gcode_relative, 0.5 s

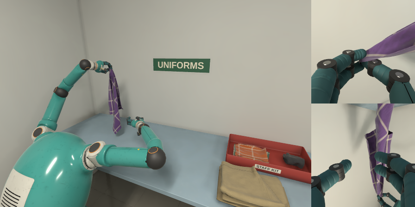R 497 -181 242, 64 76 -9, -77 64 0, 36, tips 0 -27 146, 12 26 147, -12 26 147. L 611 89 585, 98 -1 -21, -19 34 -92, 0, tips 0 5 146, 12 -3 146, -12 -4 148. Base. Camera -444 -844 735, 85 43 -32, 44 -90 -3

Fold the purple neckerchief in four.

T1 G91 G1 X0.0 Y0.0 Z0.0 A0.0 B0.0 C0.0 S36.2
M100 (base) 0.0 -8.6 0.0
